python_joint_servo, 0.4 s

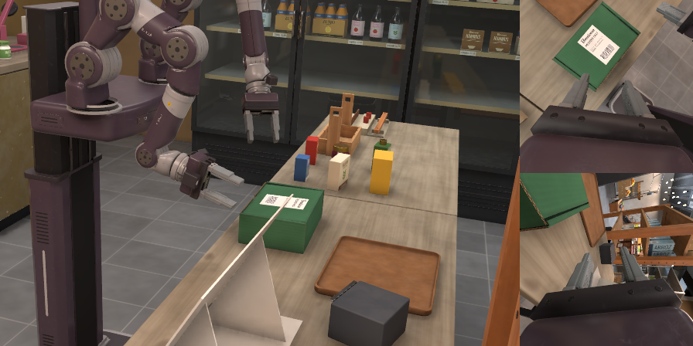R joints -2 31 75 97 7 -99 91, 425 -205 978, 96 -9 -25, 26 0 97, 50. L joints 3 24 20 125 102 32 17, 408 91 1032, 29 -50 -82, -87 -49 -1, 60. Torso joints 816. Base. Camera 847 -1540 1510, -25 91 -32, 96 28 6
right.servo_j([-0.027, 0.549, 1.305, 1.700, 0.117, -1.723, 1.594])
right.gripper.move(0.050)
left.servo_j([0.048, 0.413, 0.356, 2.187, 1.781, 0.551, 0.305])
left.gripper.move(0.060)
torso.move(0.816)
base.move(0.000, 0.000, 0.000)

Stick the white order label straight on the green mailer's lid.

right.servo_j([-0.028, 0.549, 1.305, 1.700, 0.119, -1.723, 1.595])
left.servo_j([0.065, 0.407, 0.339, 2.201, 1.739, 0.549, 0.332])
